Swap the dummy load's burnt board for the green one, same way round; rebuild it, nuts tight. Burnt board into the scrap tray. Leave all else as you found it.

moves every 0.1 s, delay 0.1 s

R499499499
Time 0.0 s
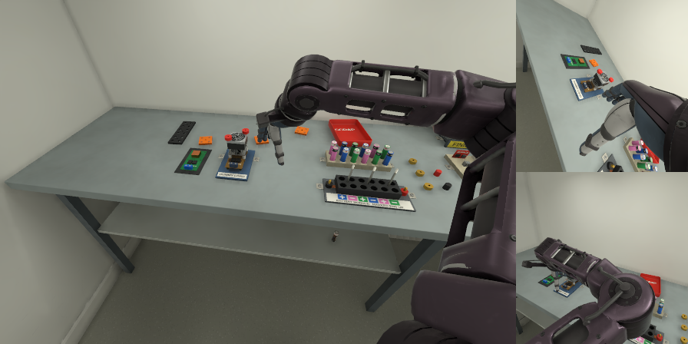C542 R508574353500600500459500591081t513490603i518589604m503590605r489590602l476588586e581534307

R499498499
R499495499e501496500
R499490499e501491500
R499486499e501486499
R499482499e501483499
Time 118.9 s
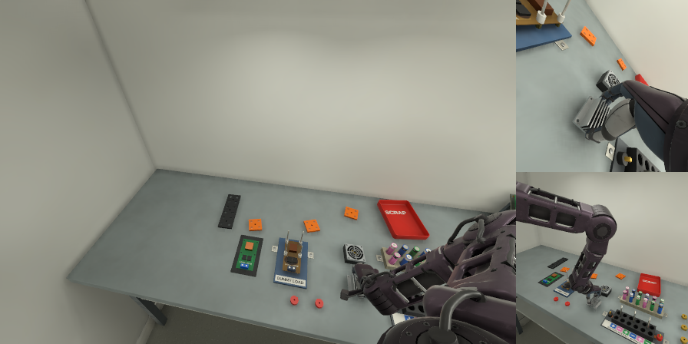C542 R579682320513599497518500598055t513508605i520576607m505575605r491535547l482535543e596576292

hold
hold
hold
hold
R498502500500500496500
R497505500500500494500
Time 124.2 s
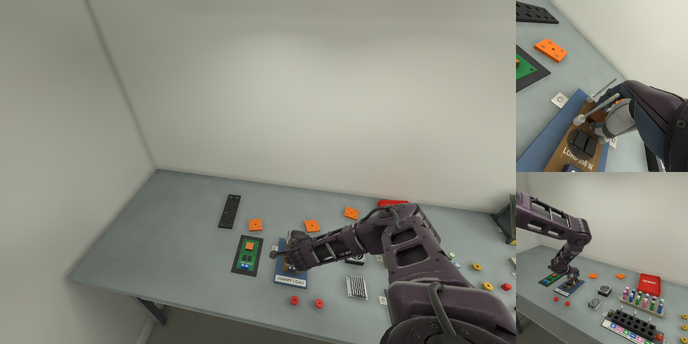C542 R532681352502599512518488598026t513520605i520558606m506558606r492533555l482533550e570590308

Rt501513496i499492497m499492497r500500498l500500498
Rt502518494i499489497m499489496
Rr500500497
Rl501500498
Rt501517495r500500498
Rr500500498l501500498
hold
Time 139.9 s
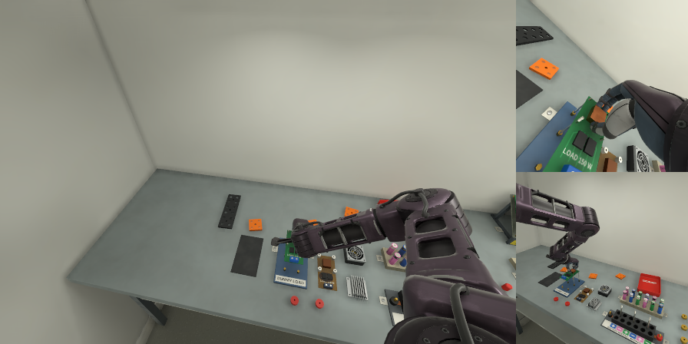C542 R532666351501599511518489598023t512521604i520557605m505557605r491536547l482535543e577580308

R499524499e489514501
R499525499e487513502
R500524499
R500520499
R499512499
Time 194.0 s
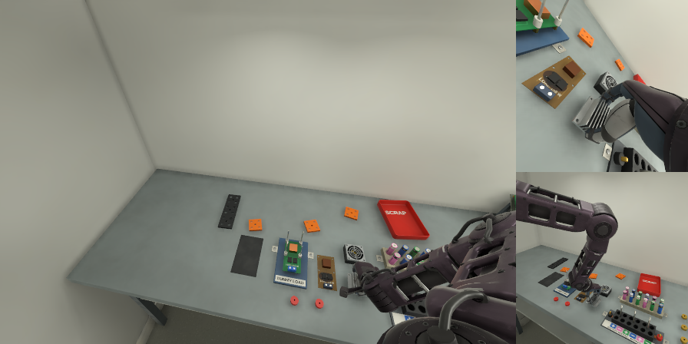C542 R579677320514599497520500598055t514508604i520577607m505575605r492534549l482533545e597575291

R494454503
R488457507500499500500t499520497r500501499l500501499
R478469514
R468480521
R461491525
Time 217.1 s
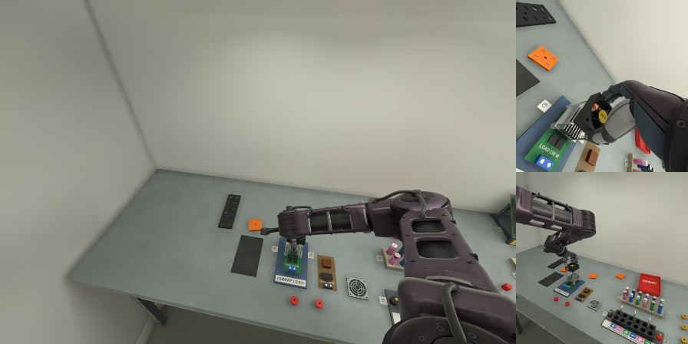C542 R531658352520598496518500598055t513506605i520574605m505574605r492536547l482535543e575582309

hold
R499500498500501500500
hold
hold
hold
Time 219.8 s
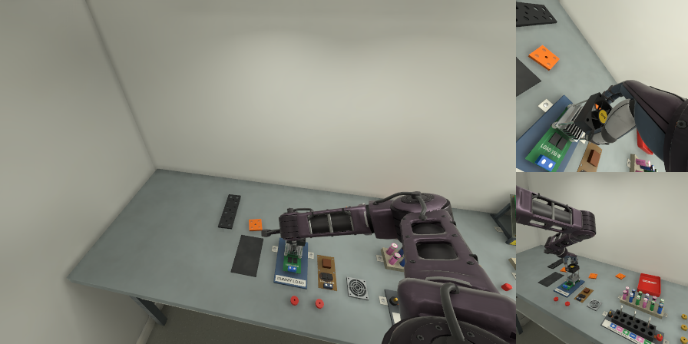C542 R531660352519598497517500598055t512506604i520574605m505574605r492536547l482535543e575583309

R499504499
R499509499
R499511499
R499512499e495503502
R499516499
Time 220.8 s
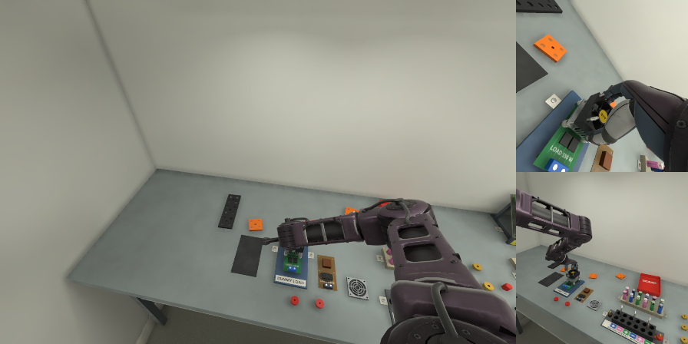C542 R531670352519598497518500598056t512506604i520574605m505574605r492536547l482535543e571588309

Rt500497500i500503500m501503500
Rt500495500i500505500m500505500
Rt500489500i500510500m500510500r500499503l500500501
Rt500492500i500506500m499506500l500498505
Rr500498506
Rt501500500r500500504l500499502
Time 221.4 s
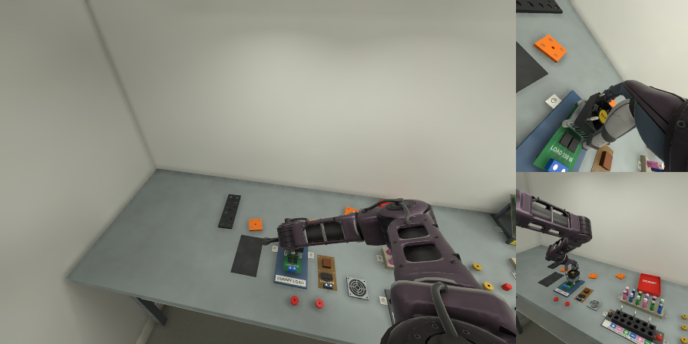C542 R531670352519598497517500598076t512495604i520584606m506583605r492535549l482534546e571588309

Rr500500502l500500501
Rr500500502l501500501
Rl501499502
hold
R500498499r500500502l500500502
R500489499
R501478498
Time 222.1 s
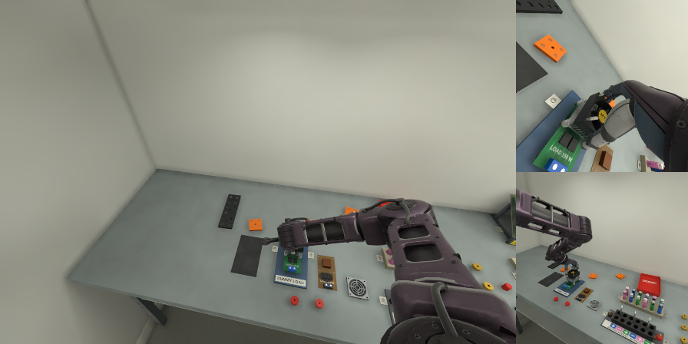C542 R531670352519598497517500598075t513496604i520583605m505583605r492534555l482532549e571588309

R508473493500500502500
R519475486500500503500
R532485479501500505500
R540497473501500507500
R542508472501500507500
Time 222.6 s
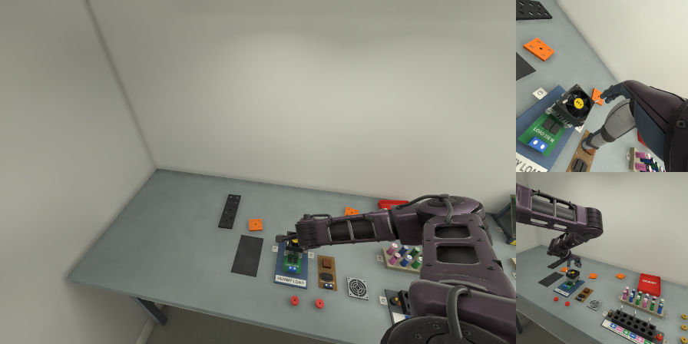C542 R541659345513599498517500598075t513496604i520583605m505583605r492534555l482533550e583580304

R542515472501501507500
R540520473501501507500
R539523473501500506500
R539525474501500506500
R539525475501500506500
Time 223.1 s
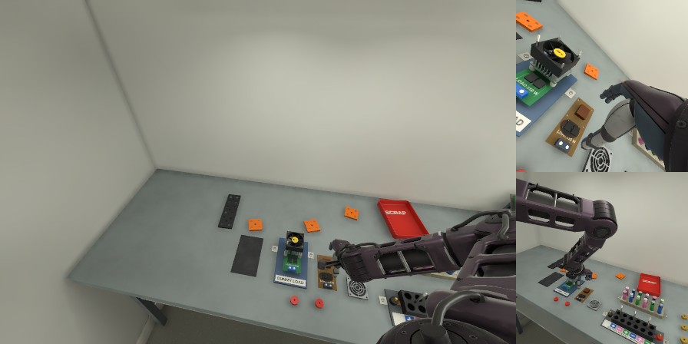C542 R563669331500600500518500598075t513496604i520583605m505583605r492534555l482533550e597573291

R537523476501500506500
R535522477501501506500
R525520483501501504500
R513517491501500502500e496510502
R504512497
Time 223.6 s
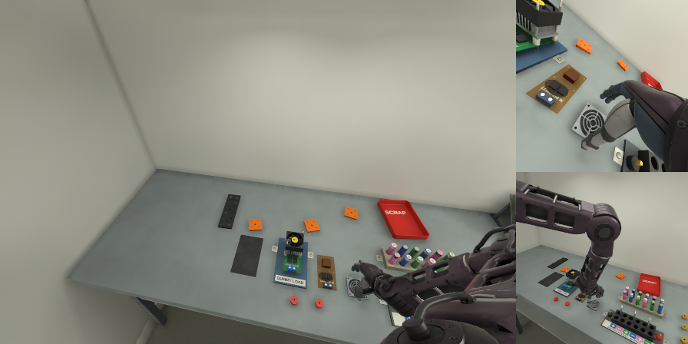C541 R580681320491600501518500598075t513496604i520583605m505583605r492534555l482533550e600574286

R500506501
R499502500
hold
hold
R499500500
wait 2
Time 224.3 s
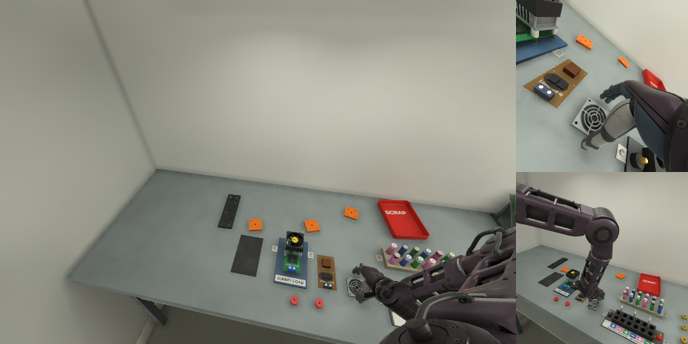C542 R581684320490600502518500598075t513496604i520583605m505583605r492534555l482533550e599577286

hold
R499505500
R498510500
R498509500
R499505501
hold
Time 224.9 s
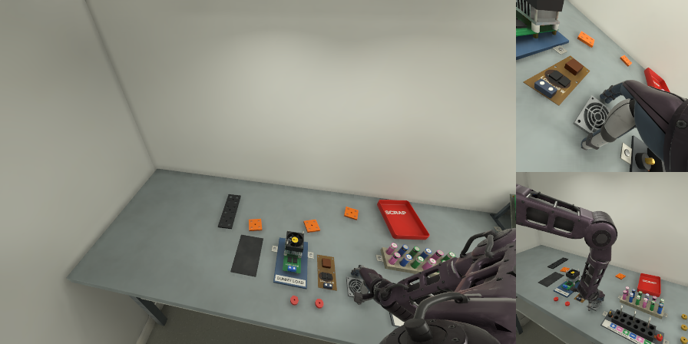C542 R580687320490600502518500598075t513496604i520583605m505583605r492534555l482533550e598580287

R499500499
Rt500505500i500495500m500495500
hold
Rt500505500
Rt500504500i500496500m500495500
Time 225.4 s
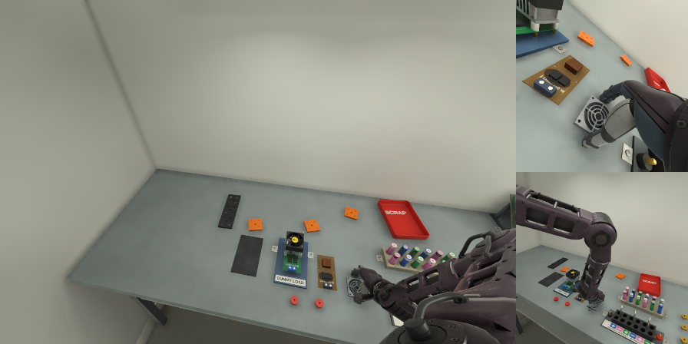C542 R581687320490600502518500598068t513499605i520579606m505581605r492534555l482533550e598580287

Rt500505500i500496500m500495500
Rt500505500i500496500m500495500
Rt500505500i500496500m500495500
Rt500499500i500501500m500495500
Rt500499500i500501500m500495500
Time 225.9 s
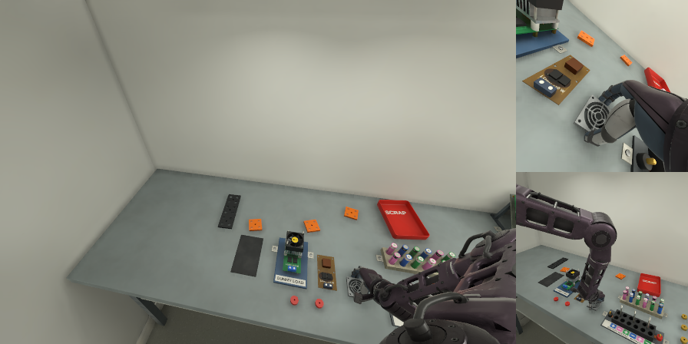C542 R581687320490600502518500598058t513504605i520575605m505575605r492534555l482533550e598580287

Rt500504500i500498500m500499500
Rt500511500i499495500m500498500r500500498l500500498
Rt500516500i499493500m500496500l501500498
Rt500514500r500500497
Ri500493500m500494500l501501498
Rr500500498
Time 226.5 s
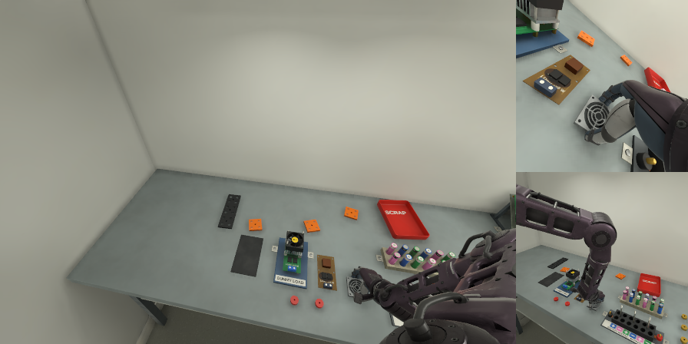C542 R581687320490600502518500598056t513506605i520574605m505574605r492534553l483533548e598580287

Rr500500498l500500498
hold
R499498500t501513499r500500498l500500498
R499487500
R499474500
R499463500r500500498l500501498
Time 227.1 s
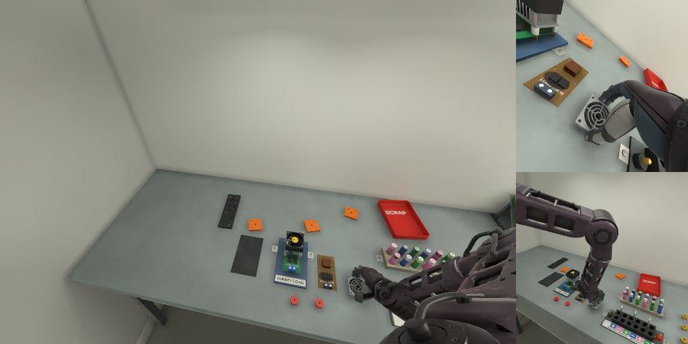C542 R581684320491600502518500598056t513506605i520574605m505574605r492534550l482534545e599578286

R498456500
R494454503
R488457507500500501500
R477468514r500501499l500501499
R468479521
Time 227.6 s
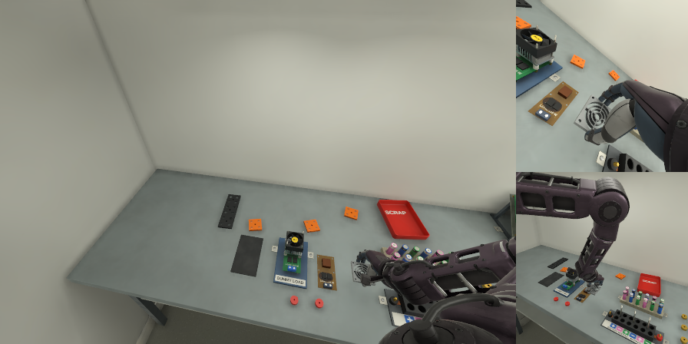C541 R577662322490599502519500598056t513506605i520574605m505574605r492534548l482534543e605560281

R462490525
R460497525
R459500526r499501499
R460500526
R460500525
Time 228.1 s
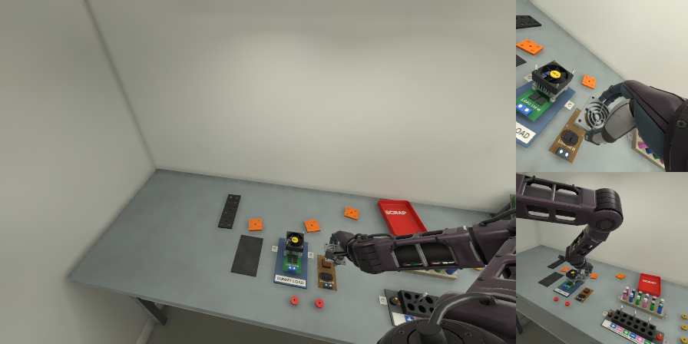C542 R557658335490599501518500598056t513506605i520574605m505574605r492535547l482535543e601566287

R460499525e479520523
R459499526
R461500525
R468501519
R475502514
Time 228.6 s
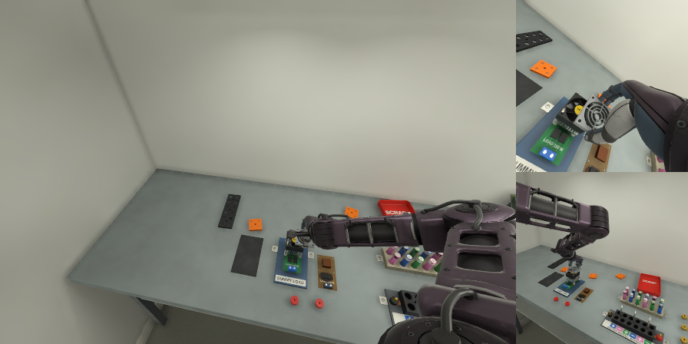C542 R537658349490599501518500598056t513506605i520574605m505574605r491536547l482535543e590577298

R487503507
R496503502
R499502499
hold
hold
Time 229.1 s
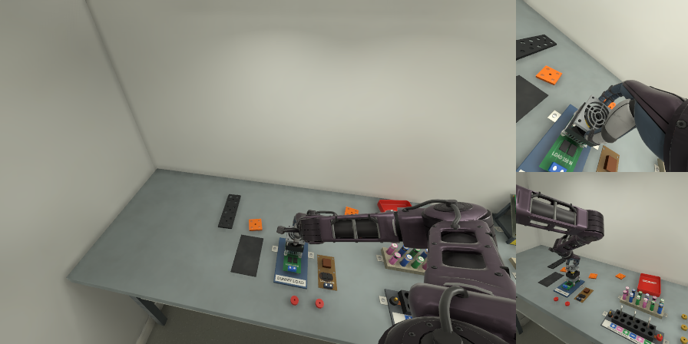C542 R532659352490599502518500598056t513506605i520574605m505574605r491536547l482535543e585581302

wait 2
R500500499500500498500
R500501499500500497500
R499501499
R499501499500500499500
R499500499
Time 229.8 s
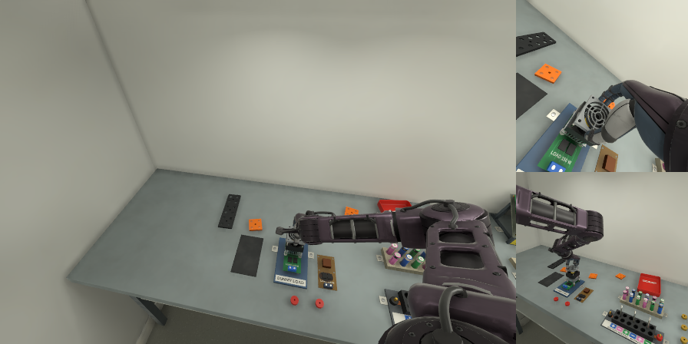C542 R532660351492600502518500598056t513506605i520574605m505574605r491536547l482535542e584581302

hold
hold
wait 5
R499500499500501500500
R499501499
R499502499
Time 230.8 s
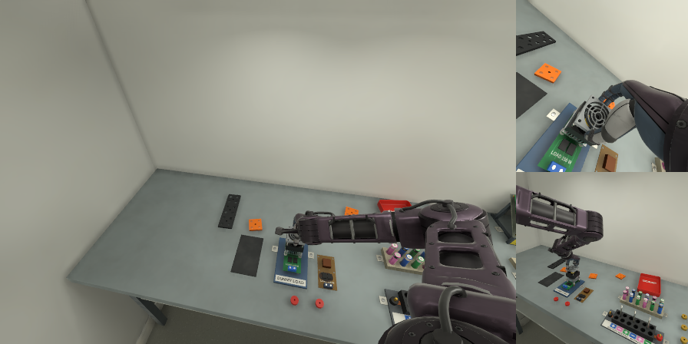C542 R532660351493600502519500598056t513506605i520574605m505574605r491536547l482535542e584582302

R499502499
hold
R500501500
hold
hold
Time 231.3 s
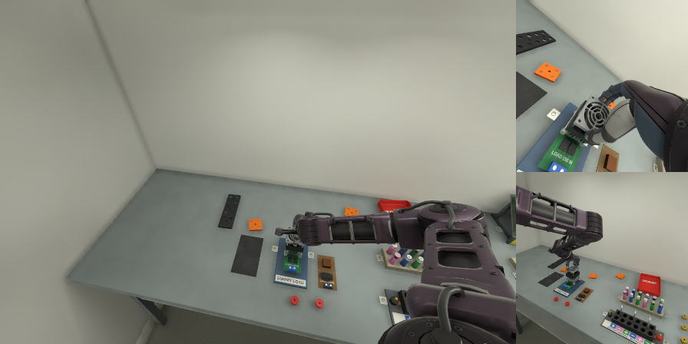C542 R532661352493600502519500598056t513506605i520574605m505574605r491536547l482535543e584582302

R499500499
hold
hold
hold
R500503499
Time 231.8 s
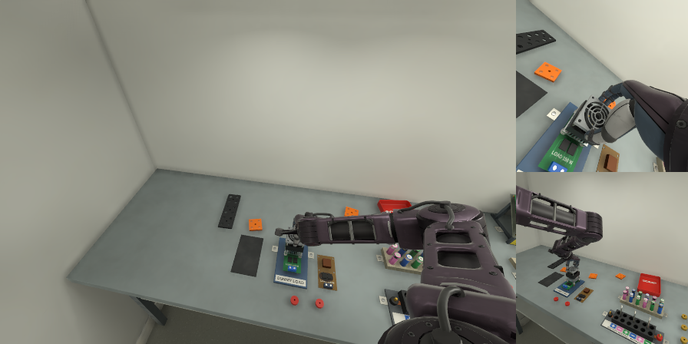C542 R532661351493600502519500598056t513506605i520574605m505574605r491536547l482535543e584582302

R500507499
R499509499t502513499m499493499
R499509499
R499506499
Rt501510500i499495500m500495499
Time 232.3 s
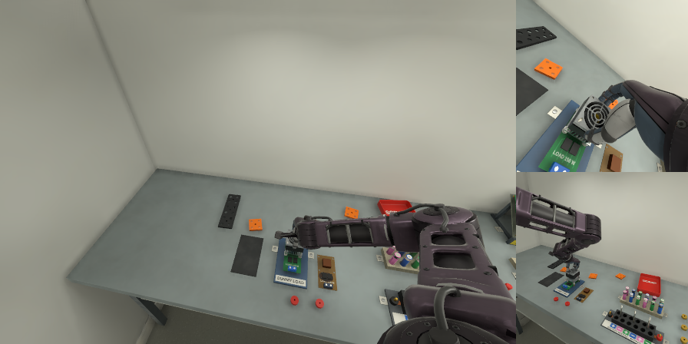C542 R532665351493600502519500598056t514506604i520574605m505574605r491536547l482535542e583584302

Rt500503500i500498500m500498500
Rt500499500i500501500m500501500
Rt500497500i500503500m500503500
Rt500495500i500505500m500505500
Rt499490500i500509500m500509500r500499503l500499503
Rt499493500i500506500m500506500
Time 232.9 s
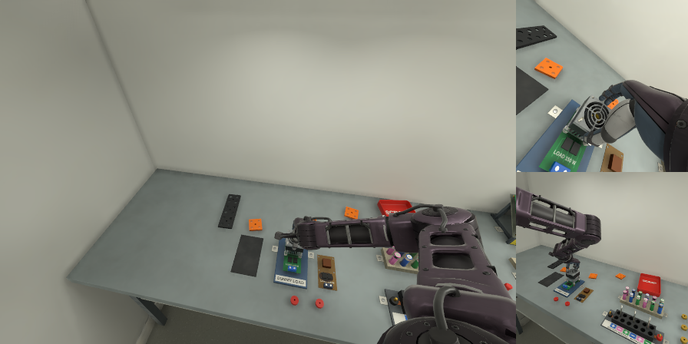C542 R532665351493600502519500598064t514502605i520578605m505578605r491536547l482535543e582585302

Rr500498506l501498505
Rr500499503l500499502
Rl501498503
Rr500500502l501499502
Rr500499502l501499502
Rr500500502
Rr500500502l500500501
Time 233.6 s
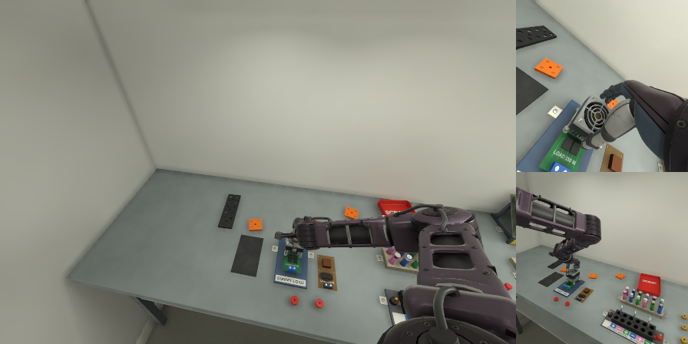C542 R532665351493600502519500598074t513496605i520583605m505583605r491533554l482532549e582585302

R500493499
R500485499
R499482499
R499484499
R499490499
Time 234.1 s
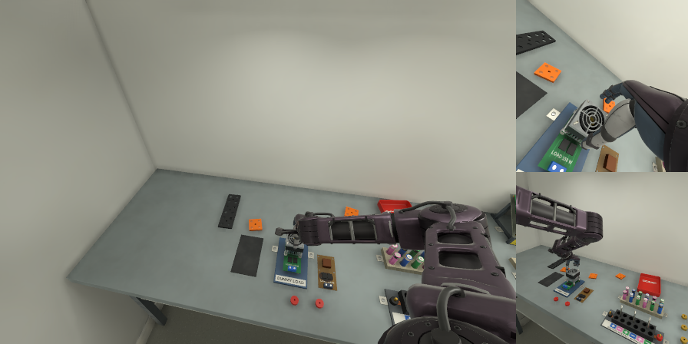C542 R532660351493600502519500598074t513496605i520583605m505583605r491534555l482532550e584582302

hold
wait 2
Ri499500500m500499500
Rt500498500i498502500m499488499
Rt500496499i495504499m499466486
Rt500495499i494505499m499459470
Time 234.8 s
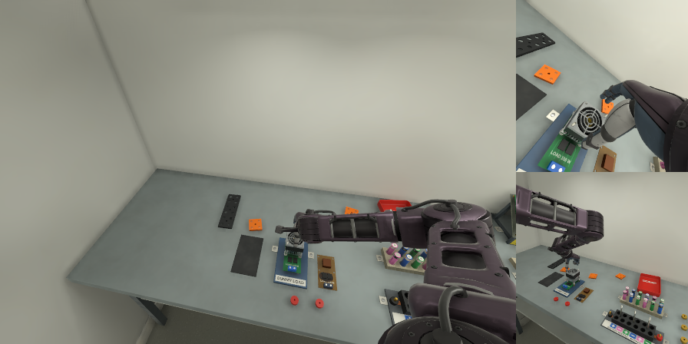C542 R532658351493600502519500598074t513496605i519583605m505580605r491534555l482532550e585581302

Rt500495499m501467460
Ri497502499
Rm501496486
Rm500499495
Rm500500498
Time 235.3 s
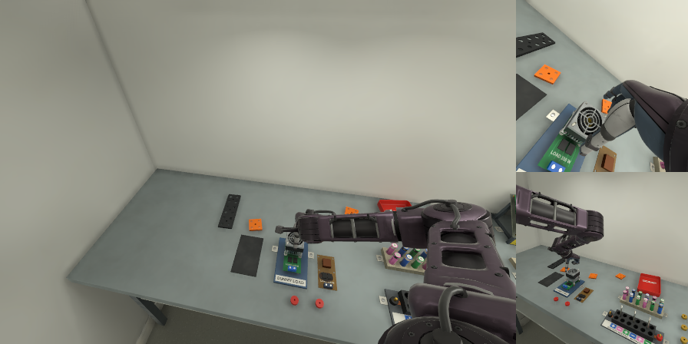C542 R532658351493600502519500598061t512489603i513588604m505537564r491534555l482532550e585581302

R501499494500499499500t500512501i499483501
R505498485500496499500t500516501e509492495
R510499473500492499500t500515501i500485501e516488489
R513501461500488498500t500512500i500487500
R516507454500486498500t500513500i500494500
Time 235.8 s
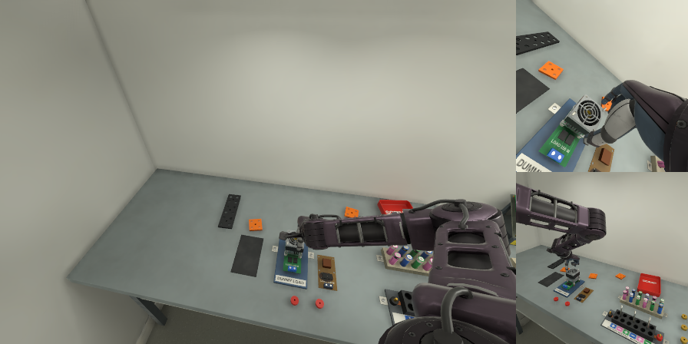C542 R535658345494600501513500599039t513503604i512572605m505537562r491534555l482532550e588579300

R516516453500486498500t500506500i500495500
R516524455500486498500t500504500i500496500
R515529458499487498500t500502500
R514531460499488498500t500503500
R513530462500489498500t500501500i500498500
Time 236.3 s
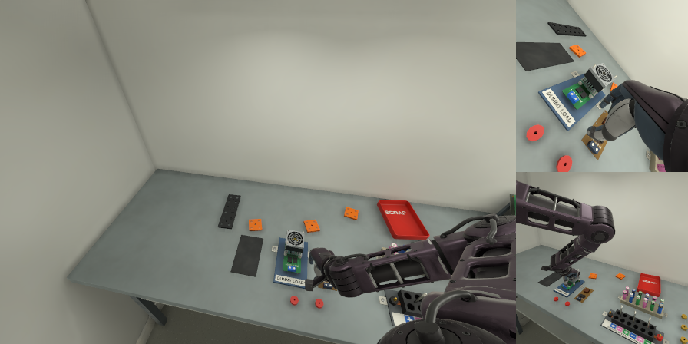C542 R543668322498600500488499599024t512513605i512563605m505537562r491534555l482532550e596577291

R510527469500491498500t500506499i501493499m500500499r500500499l500501499
R507523479500494499500t500502500i500498500m500499500r500500501l500501500e496512499
R503517489500497499500i500501500m500500501l500500501
R500510497m500500501r500500501
hold
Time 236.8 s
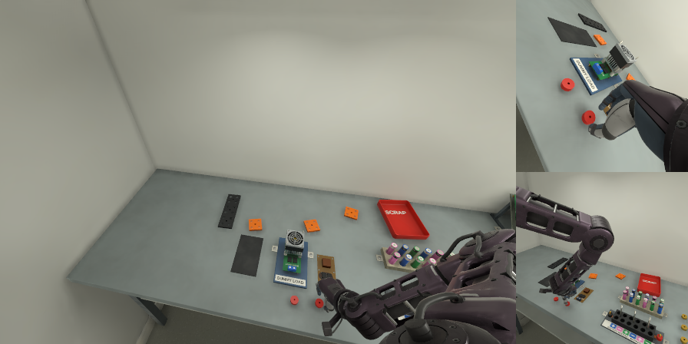C542 R549681308500600500474500597018t513517604i513560605m505536562r491533556l482533549e595583289

R499501500
R499500500
hold
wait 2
R497508500
R495514500
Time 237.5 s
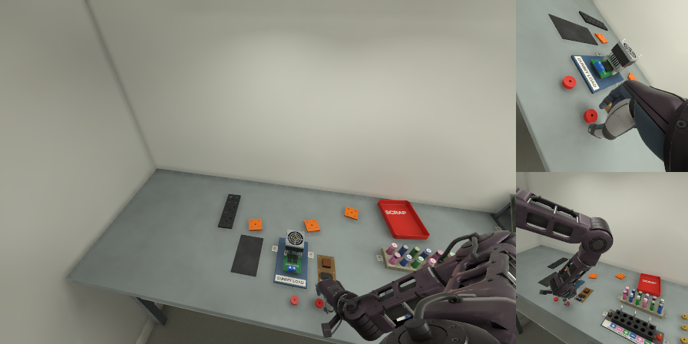C542 R549682308500600500474500597020t513517605i513562605m505536563r491533556l482532550e595584288

R496512500
R498505500
hold
hold
Rt500511500i500489500
Rt500505499i500496499m500500499r500500499l501500499
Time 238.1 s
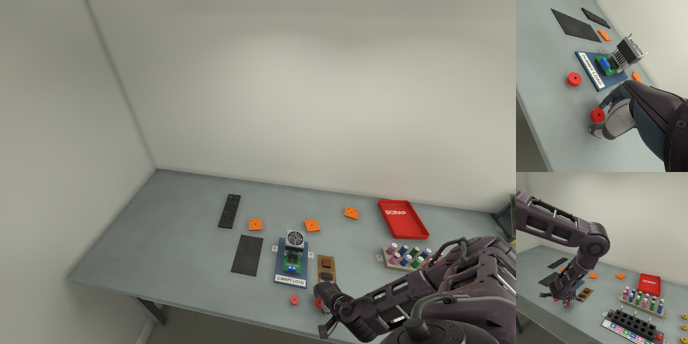C542 R548686308500600500474500597020t513517605i513562605m505536563r491533556l482532550e593588289

Rt500505500i500497500m500500499l501500500
Ri500498500
Rt501506499i501493499l500500499
Rt501509498i501490498m500500497r500500497l500500498
hold
